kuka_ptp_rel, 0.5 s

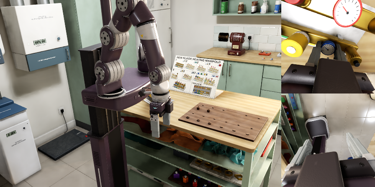R joints 13 20 8 134 0 18 -13, 329 -248 269, 0 0 -100, 0 -100 0, 94. L joints 116 38 51 70 0 20 -52, -109 540 93, 0 1 -100, 90 -43 -1, 36. Torso joints 902. Base. Camera 693 -1024 759, -46 81 -37, 88 48 -6

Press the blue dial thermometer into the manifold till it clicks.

R: PTP_REL {A1 0.01, A2 0.07, A3 0.03, A4 -0.03, A5 0.01, A6 -0.06, A7 -0.01}
L: PTP_REL {A1 0.02, A2 -0.32, A3 -0.08, A4 0.17, A5 0.32, A6 0.22, A7 -0.31}
L: GRIP(50.3)
